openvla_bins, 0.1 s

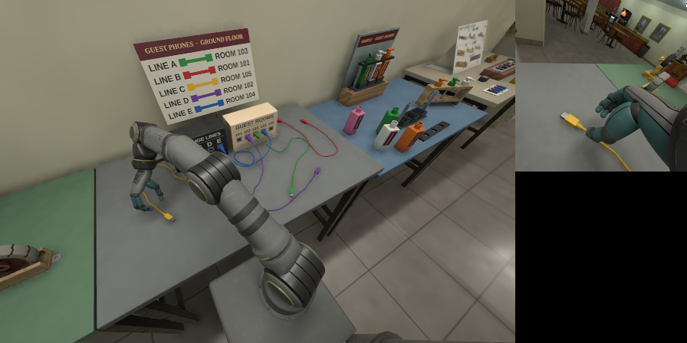R -326 101 599, 25 75 62, -53 64 -55, 29, tips 13 19 104, 18 60 105, 4 60 105. Base. Camera 580, 0 -66 -75

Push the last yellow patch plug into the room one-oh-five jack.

134 136 130 128 127 126 86 128 130 128 128 127 128 128 126 128 128 128 128
